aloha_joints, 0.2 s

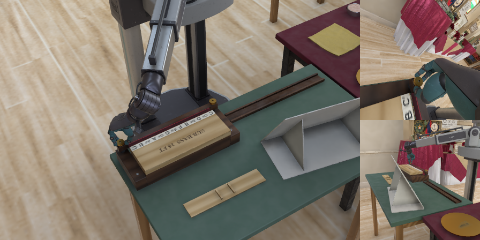R joints 39 78 182 -38 -83 101, 483 -500 103, -1 0 -100, -68 -73 1, 23, tips 15 35 121, 29 72 123, 5 73 123, -9 31 78, -18 32 70. Torso joints 696. Base. Camera 1606 -794 1334, -64 30 -71, 48 87 -7
[0.684, 1.353, 0.182, -0.657, -1.444, 1.754, 0.24, 0.015, 0.035, 0.121, 0.029, 0.072, 0.123, 0.005, 0.073, 0.123, -0.009, 0.031, 0.078, -0.018, 0.032, 0.070, 0.696, 0.000, 0.000, 0.000]

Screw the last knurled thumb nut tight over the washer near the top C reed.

[0.683, 1.352, 0.181, -0.653, -1.450, 1.758, 0.35, 0.015, 0.025, 0.122, 0.027, 0.075, 0.123, 0.005, 0.078, 0.123, -0.009, 0.031, 0.078, -0.018, 0.032, 0.070, 0.696, 0.000, 0.000, 0.000]
